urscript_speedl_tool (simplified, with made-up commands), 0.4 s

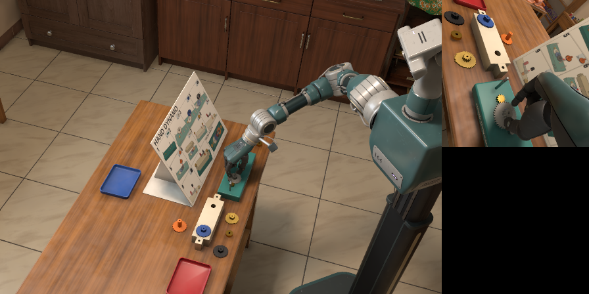R 132 1413 1303, 1 100 -2, -89 0 -46, 12, tips 15 29 125, 16 65 125, 7 45 66, -10 42 58, -22 40 54. Base. Camera 1481, 4 70 71, 100 -6 0

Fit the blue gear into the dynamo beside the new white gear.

speedl(in_tool([0.095, 0.115, -0.090, -0.01, -0.01, 0.00]), a=5)
rq_move(224)
set_thumb([0.000, 0.000, 0.000])
set_index([0.000, 0.000, 0.000])
set_middle([0.000, -0.005, 0.009])
set_ring([0.000, -0.002, 0.013])
set_little([-0.001, 0.000, 0.007])
set_base([0.000, 0.000, 0.000])
